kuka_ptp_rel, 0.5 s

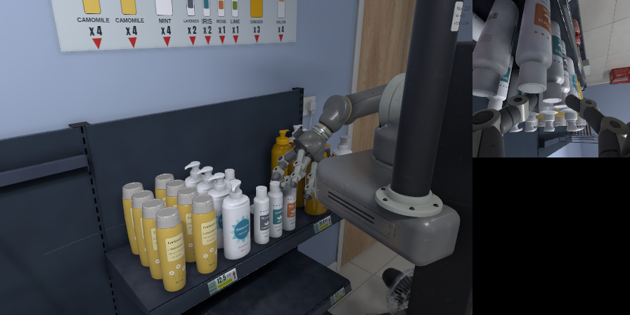R joints 83 81 72 131 -65 46 -160, 446 62 193, 7 70 -71, -99 16 6, 42, tips 0 -34 176, 30 124 157, 0 32 178, -30 124 157. Torso joints 891. Base. Camera -368 568 601, 86 -38 -33, -41 -91 -3

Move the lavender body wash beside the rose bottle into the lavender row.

PTP_REL {A1 2.19, A2 -1.36, A3 4.02, A4 -0.19, A5 2.85, A6 4.71, A7 -2.91}
GRIP(42.5)
